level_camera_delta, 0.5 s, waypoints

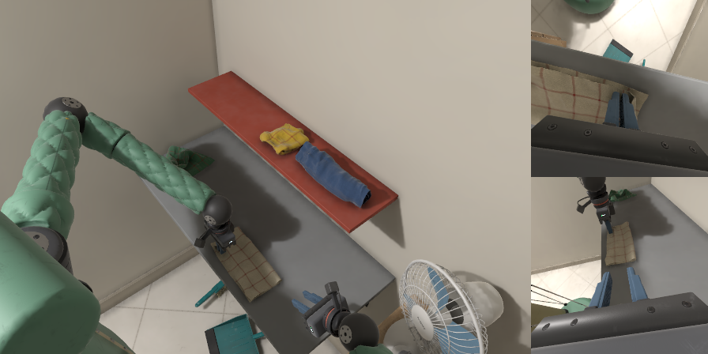R 97 1008 515, -53 53 66, 78 0 63, 28. L -144 1143 764, -2 100 2, -62 -3 79, 4. Base. Camera 1164, 0 72 69, 100 0 0

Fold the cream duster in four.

R500500500 L500507500500500500503 B500500500
